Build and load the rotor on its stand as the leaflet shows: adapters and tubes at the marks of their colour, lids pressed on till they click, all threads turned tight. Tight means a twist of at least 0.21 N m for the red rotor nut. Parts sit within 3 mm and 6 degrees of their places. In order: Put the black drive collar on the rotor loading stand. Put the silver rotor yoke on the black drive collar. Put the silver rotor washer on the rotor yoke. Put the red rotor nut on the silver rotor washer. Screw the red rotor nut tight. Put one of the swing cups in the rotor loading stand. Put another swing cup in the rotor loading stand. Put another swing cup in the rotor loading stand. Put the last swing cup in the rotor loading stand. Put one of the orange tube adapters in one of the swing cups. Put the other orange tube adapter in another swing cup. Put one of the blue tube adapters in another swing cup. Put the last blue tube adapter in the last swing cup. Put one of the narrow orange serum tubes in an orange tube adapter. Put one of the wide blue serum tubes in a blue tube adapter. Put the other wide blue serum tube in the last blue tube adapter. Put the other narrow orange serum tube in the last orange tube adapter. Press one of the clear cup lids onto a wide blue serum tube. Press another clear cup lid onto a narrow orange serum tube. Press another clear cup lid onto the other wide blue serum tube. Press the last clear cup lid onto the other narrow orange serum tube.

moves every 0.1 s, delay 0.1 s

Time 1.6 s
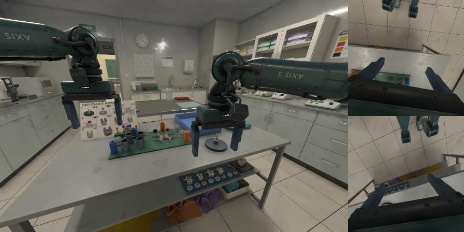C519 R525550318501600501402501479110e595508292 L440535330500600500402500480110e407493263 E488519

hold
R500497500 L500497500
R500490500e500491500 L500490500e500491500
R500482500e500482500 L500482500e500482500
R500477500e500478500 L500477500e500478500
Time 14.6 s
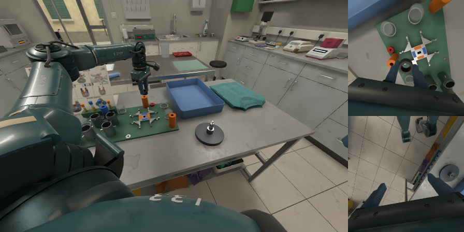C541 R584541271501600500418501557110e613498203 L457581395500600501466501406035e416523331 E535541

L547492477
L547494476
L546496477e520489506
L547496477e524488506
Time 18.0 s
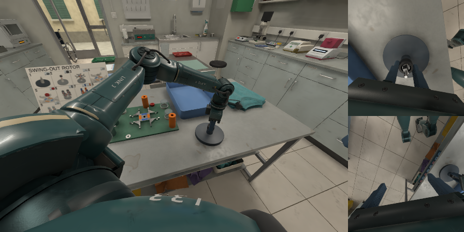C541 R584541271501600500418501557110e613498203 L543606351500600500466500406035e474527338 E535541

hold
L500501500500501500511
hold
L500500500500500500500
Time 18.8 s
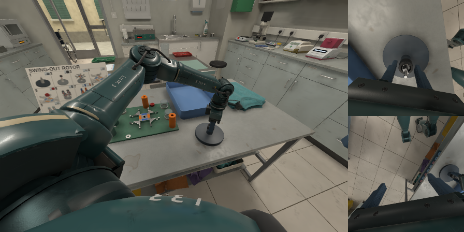C541 R584541271501600500418501557110e613498203 L543607351500600500466500406046e474526338 E535541

L500480500
L498467501500499500500
L494460502500498500500
L480463507500495500500
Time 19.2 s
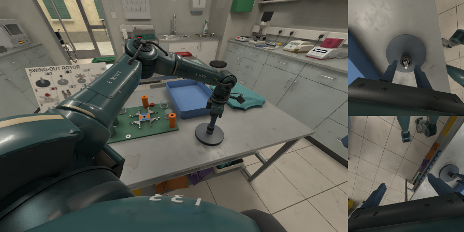C541 R584541271501600500418501557110e613498203 L543596351500600500467500406046e472522338 E535541

L465473512500493500536
L456482515499491500500
L454487515499491500500
L452491516500491500500e457494499
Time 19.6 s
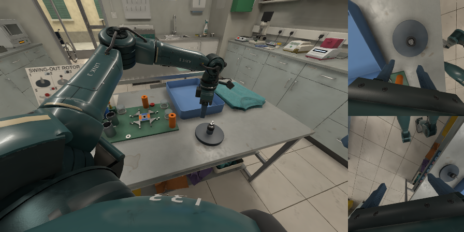C541 R584541271501600500418501557110e613498203 L528585356500600500477500403063e458516338 E535541

L452493516500492501500e458496496
L452495516500492501500e459500495
L452497516500492501500e460503494
L451498516500491500500e461506493
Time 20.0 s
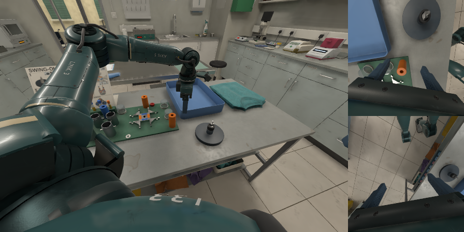C541 R584541271501600500418501557110e613498203 L510582362500600500488500401082e440515337 E535541

L451499516500491500500e462507491
L452500517500492500500e465509490
L452501516500492501500e466516490
L452503516500491501500e470517490
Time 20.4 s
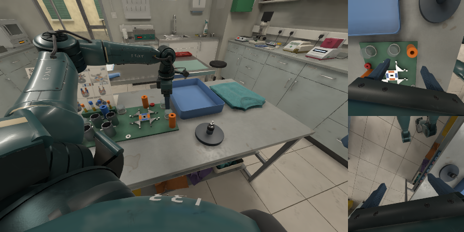C541 R584541271501600500418501557110e613498203 L486582370501600500502500400082e423518333 E535541

L452505516500491501500e473515489
L452506516500491500500
L453508516500492500500
L455513515500492501500
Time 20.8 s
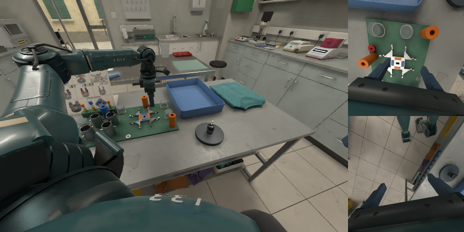C541 R584541271501600500418501557110e613498203 L468584376500600500514500401082e410525328 E535541

L461518513500492501500
L475521508500495500500
L490520503500498500500
L498512501
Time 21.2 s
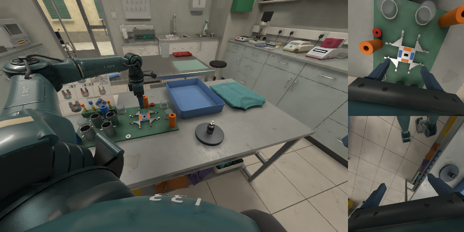C541 R584541271501600500418501557110e613498203 L452592381500600500524500403082e403530324 E535541

hold
hold
L500508499500499500500
L500516498
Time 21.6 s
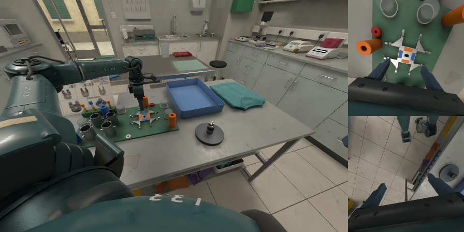C541 R584541271501600500418501557110e613498203 L451594382500600500525500403082e403531324 E535541

L500522498
L500523499
L500523500
L500523500
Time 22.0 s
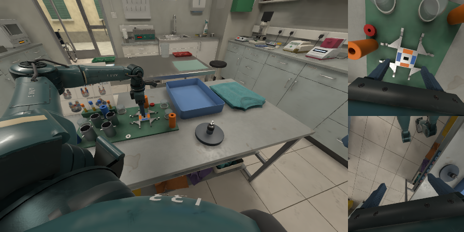C541 R584541271501600500418501557110e613498203 L451603381500600500525500403082e404532325 E535541

L500523500
L500522500e502510503
L500519500e502509502
L499517500e502505502
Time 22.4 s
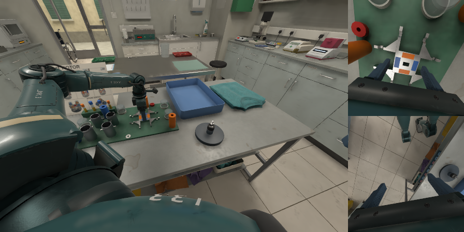C541 R584541271501600500418501557110e613498203 L451613381500600500525500403082e405535326 E535541

L500511500501500500500
L500505500
L500502500
hold
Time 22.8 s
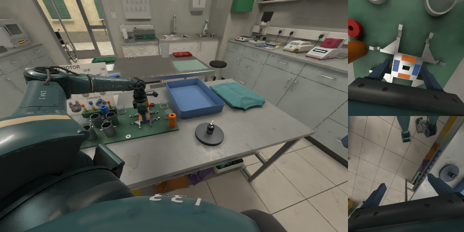C541 R584541271501600500418501557110e613498203 L451617381500600501525501403082e406537326 E535541

L501500500500500500460
L501500500500500500460
L500500500500500500460
L500500500500500500460
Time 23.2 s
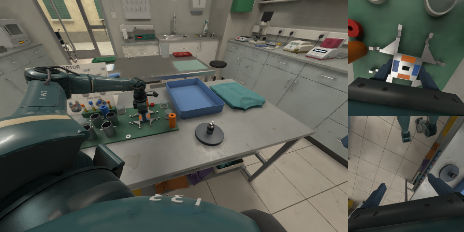C541 R584541271501600500418501557110e613498203 L451618381500600501525501403068e406537327 E535541

L500500500500500500490
L500500500500500500490
L500500500500500500490
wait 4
L500490500
L500478500500501500500
L505465499500507500500
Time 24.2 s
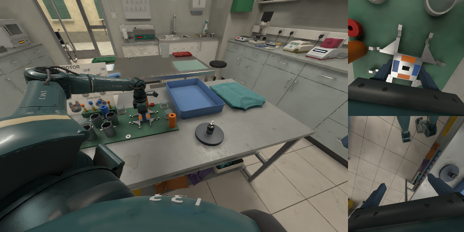C541 R584541271501600500418501557110e613498203 L451617381500600500525500403068e406537326 E535541

L510458497500514500500
L518457495500518500500
L524461492500519500500
L532465490500519500500
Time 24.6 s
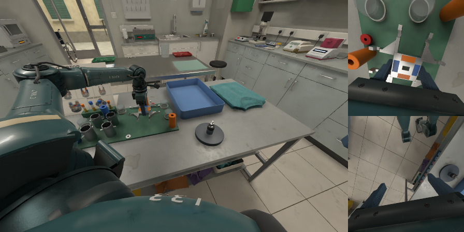C541 R584541271501600500418501557110e613498203 L455601380500600501508501400068e404534325 E535541

L536470488500519500500e515486509
L538475487499518500500e519486511
L540478487500518500500e522487512
L543482487500519500500e525486512
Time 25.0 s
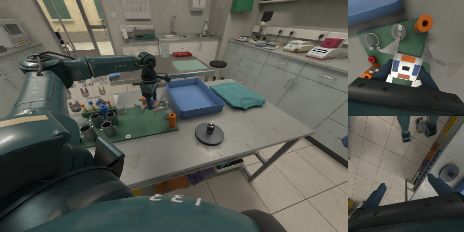C541 R584541271501600500418501557110e613498203 L470587375500600501480501402068e410529329 E535541

L544485486500519500500
L544487486500518500500
L544489485500518500500
L544491485500518499500
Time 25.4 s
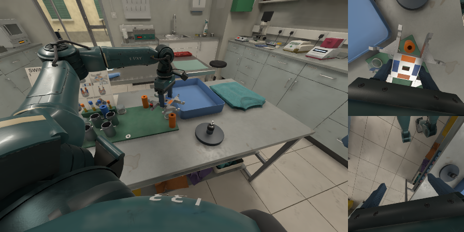C541 R584541271501600500418501557110e613498203 L489581369500600501453500412068e422523334 E535541

L545492485500519499500
L546494486500519500500
L546496485500519500500e539492506
L545498485500518500500e538495504
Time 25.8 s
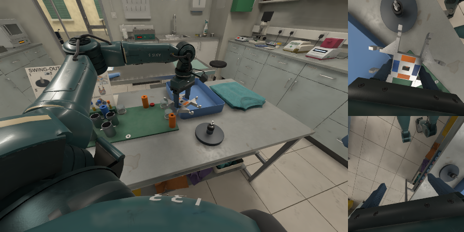C541 R584541271501600500418501557110e613498203 L508578363500600500430500428068e437521338 E535541

L545500485500518500500e539497502
L544503485500518500500e541501501
L544504485500519499500e539502499
L542509486500518499500e539506498
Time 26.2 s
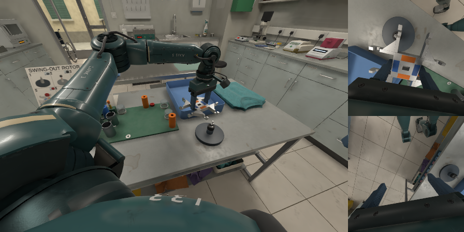C541 R584541271501600500418501557110e613498203 L525578357500600500415500447068e454519340 E535541

L538514488500517500500e536507496
L524519492501512500500
L510519496501506500500
L501512500500502499500
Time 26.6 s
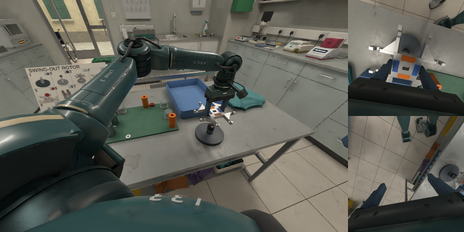C541 R584541271501600500418501557110e613498203 L542584352500600500404500471068e469523338 E535541

hold
hold
L500498499
hold
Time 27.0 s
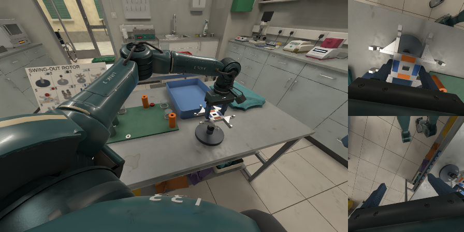C541 R584541271501600500418501557110e613498203 L543588351501600500404501474068e469524339 E535541

hold
L500506500
L500513500500500501500
L500517500
